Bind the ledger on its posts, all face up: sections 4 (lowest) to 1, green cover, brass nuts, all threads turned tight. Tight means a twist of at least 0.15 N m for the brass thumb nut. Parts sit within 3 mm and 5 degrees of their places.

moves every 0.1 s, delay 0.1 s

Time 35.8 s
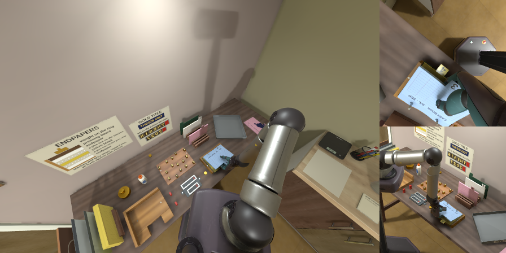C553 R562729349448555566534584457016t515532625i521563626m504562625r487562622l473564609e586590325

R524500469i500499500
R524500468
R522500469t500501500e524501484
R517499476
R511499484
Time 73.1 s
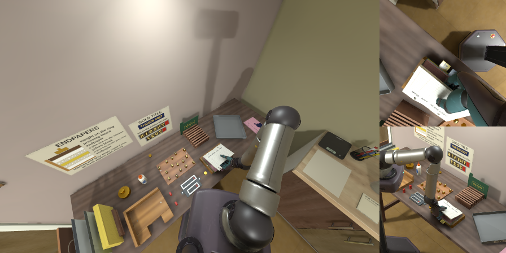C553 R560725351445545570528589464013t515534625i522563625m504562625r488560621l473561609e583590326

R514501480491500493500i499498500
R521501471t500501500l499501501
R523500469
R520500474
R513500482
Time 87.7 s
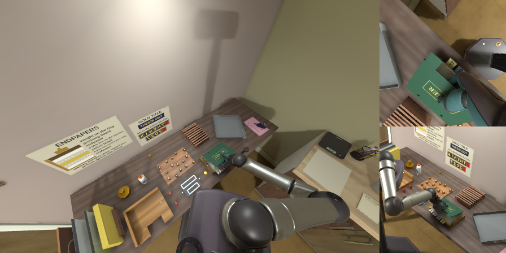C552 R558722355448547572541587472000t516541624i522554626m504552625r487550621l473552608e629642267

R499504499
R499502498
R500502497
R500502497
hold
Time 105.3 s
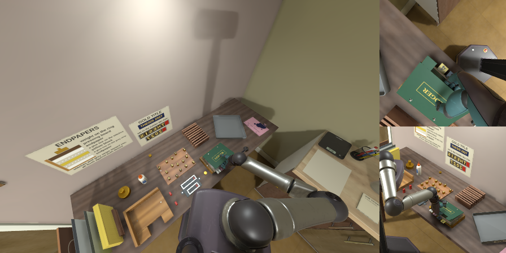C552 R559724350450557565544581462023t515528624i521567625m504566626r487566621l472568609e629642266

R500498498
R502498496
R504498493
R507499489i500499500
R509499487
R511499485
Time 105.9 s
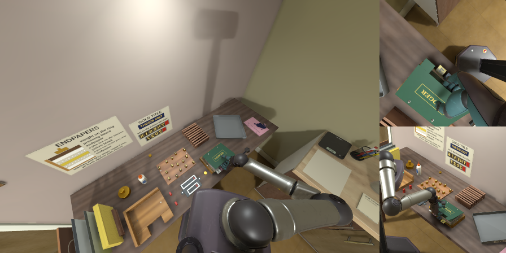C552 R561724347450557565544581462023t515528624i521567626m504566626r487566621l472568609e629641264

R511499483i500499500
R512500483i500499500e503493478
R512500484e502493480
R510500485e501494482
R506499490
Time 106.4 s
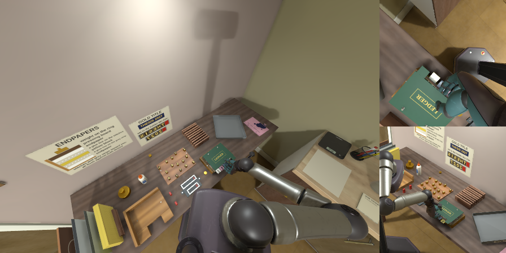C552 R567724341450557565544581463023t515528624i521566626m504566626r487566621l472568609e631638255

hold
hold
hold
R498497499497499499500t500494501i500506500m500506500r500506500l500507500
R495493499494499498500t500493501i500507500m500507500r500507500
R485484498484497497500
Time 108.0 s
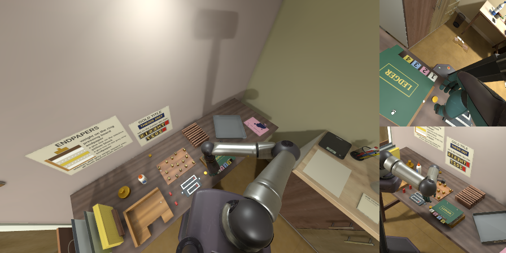C553 R535718330486596523564527428036t515521625i521572626m504573626r487573621l472575609e603632318

R485522497484501492500
R492519498491500497500
R496515498496500499500
R499509499
R500505499
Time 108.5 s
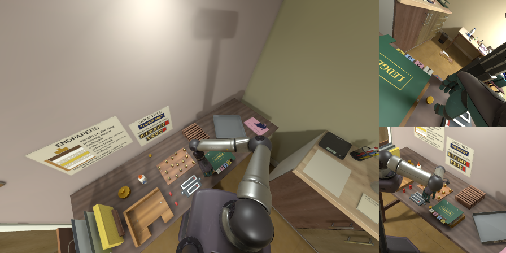C553 R530727328500600500565500424036t515521625i521572626m504573626r487573621l472575609e586640328

R500502499
R501502499
R501502499
R501502499
hold
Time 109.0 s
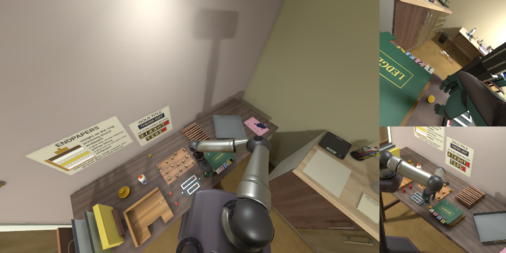C553 R529729328500600500565500424036t515521625i521572626m504573626r487573621l472575609e586641328

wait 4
R501499499
hold
hold
R503508499
R504518500
R504525500e495515498
R502527500e494516498
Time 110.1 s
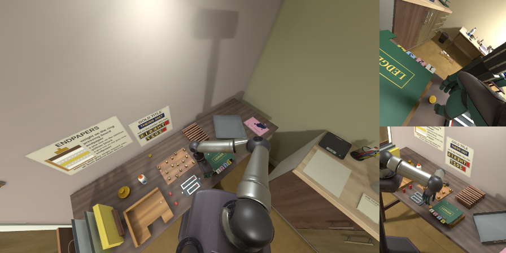C553 R530732329500600500565500424036t515521625i521572626m504573626r487573621l472575609e585643328

R501524500e494515498
R501520500
R500513499
R500508499
hold
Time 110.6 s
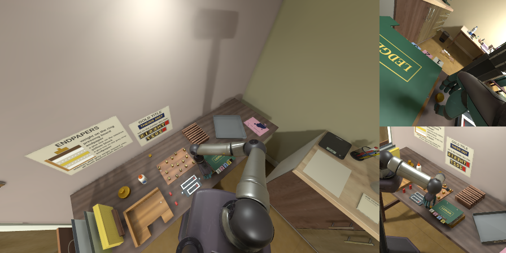C553 R531743329500600500565500424036t515521625i521572626m504573626r487573621l472575609e583648327

hold
R501500499
Rt500506500i500494500m500494500r500495500l500494500
hold
Rt500506500i500494500m500494500r500495500l500494500
Rt500505500i500494500m500494500r500495500l501495500
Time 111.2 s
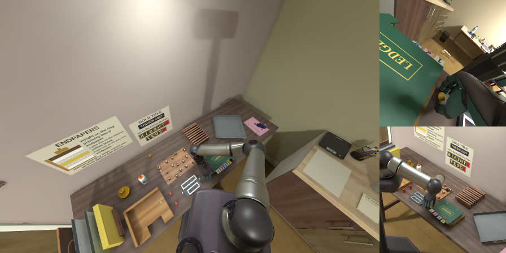C553 R531744329500600500565500424028t515525625i521568626m504569626r487570622l472570609e583649327

Rt500505500i500494500m500494500r500495500l500495500
Rt500505500i500494500m500494500r500495500l500495500
Rt500500499m500499500r500495500l500495500
Rt500506498i500497499m500498499r500493500l500494500
Rt501512496i500495498m501497498
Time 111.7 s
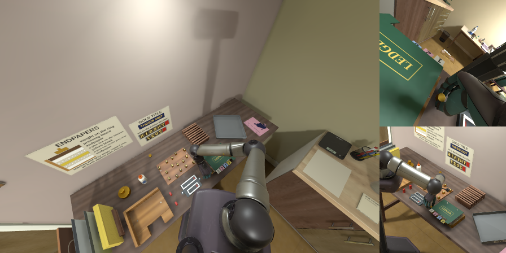C553 R531744329500600500565500424019t515529625i521562626m504563626r487563622l472563609e583649327

Rt501517495i499493497m501496498
Rt501515496
Rm500495498r500499500
Rm500494498
Ri500492498
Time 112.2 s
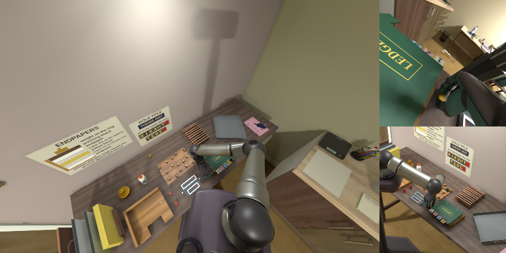C553 R531744329500600500565500424016t516532624i521562625m504563626r487557622l472559609e583649327

hold
hold
R500498499
R500494499
R501484500500499500500
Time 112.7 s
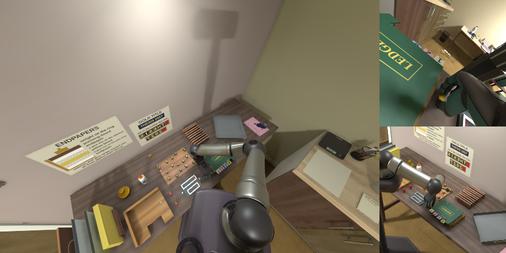C553 R531744329500600500565500424016t516532624i521561626m504563626r487556622l472559609e583649327

R501473501501498500500
R502458506502495500500
R504447512504491500500e509466505
R507445523508483500500e507459506
R509451533511476499500e504458506
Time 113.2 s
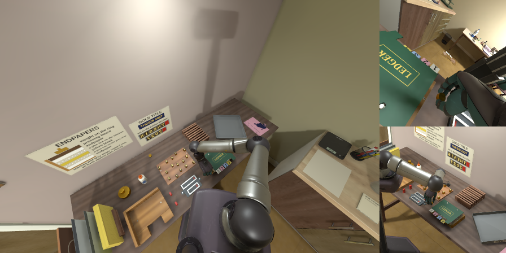C553 R531730331500600502570502428016t516532624i521561626m504563626r487556622l472559609e586640328

R511462542514470497500
R513471547515466495500
R514480547516464493500
R514486546515463491500
R513492543512463489500e493474503
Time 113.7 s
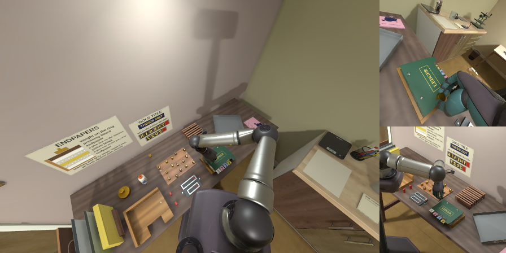C553 R536713351499597522594509468016t516532624i521561626m504563626r487556622l472558609e585621331

R514496542509463488500
R514498538505462487500
R515499534503462485500
R515500529501462485500
R514501524500462485500e501480496
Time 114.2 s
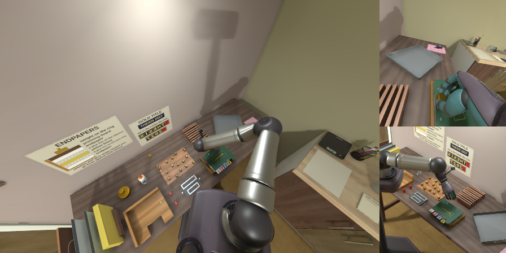C553 R542711370499594534596491527016t516532624i521561626m504563626r487556622l472558609e582609332

R514502518499462485500
R515502512497462486500
R515502507493462488500
R515502504489463489500
R514502500486463491500t500512496m501493497
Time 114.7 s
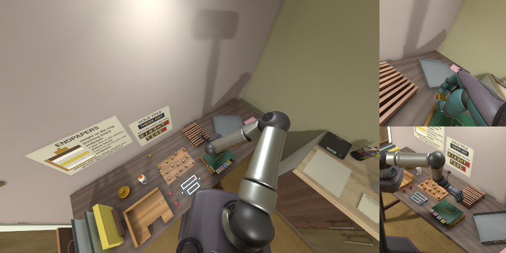C553 R548712379501595530559475576016t516532624i521561626m504563626r487556622l472558609e584598329

R513501498485464493500e511470482
R513501496485467495500e513475482
R512502494486470497500e510481485
R511504492488477499500
R510505492491484500500
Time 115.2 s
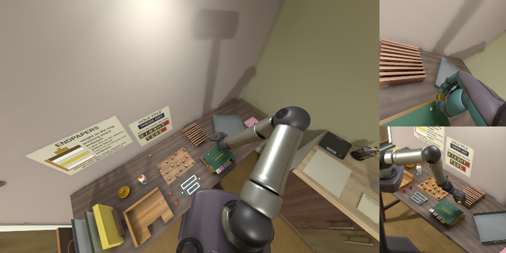C553 R554713378501600509508491599016t516531624i521561626m504563626r487556622l472558609e588586322

R507506493495492501500
R504506496
R501505497499499501500
R500503499
R500502499
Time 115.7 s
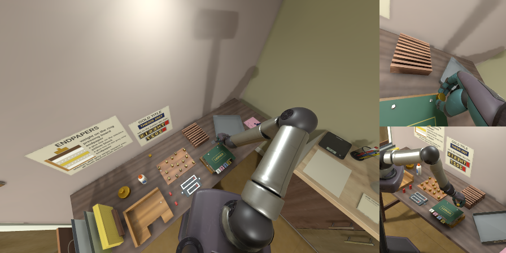C553 R557716375500600500493500600016t515531624i521561626m504563626r487556622l472558609e590586320

R500502499
R500502499
R500502499
hold
hold
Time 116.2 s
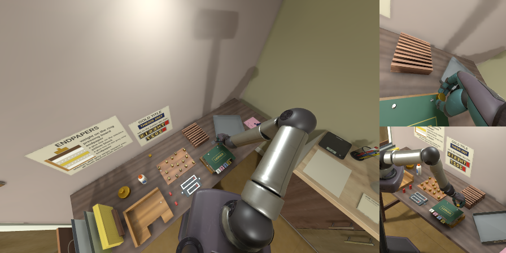C553 R557717375500600500493500600016t515531624i521561626m504563626r487556622l472558609e591587320

hold
R499504499
R497509498
R497515498
R498516499
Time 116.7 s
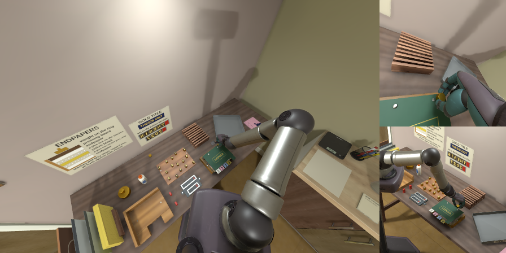C553 R556720375500600500493500600016t515531624i521561626m504563626r487556622l472558609e591589321

R499515499
R500511499
R500508499
R500506499
R500504498
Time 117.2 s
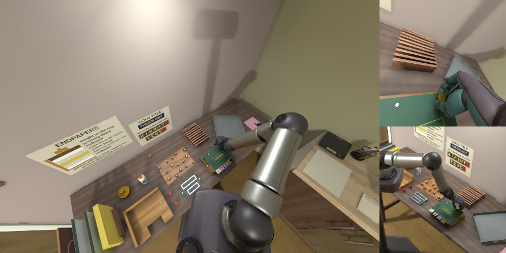C553 R556726375500600500493500600016t515531624i521561626m504563626r487556622l472558609e592595323

R499502498
R500500498
R501500499
Rt501512497
R501500500
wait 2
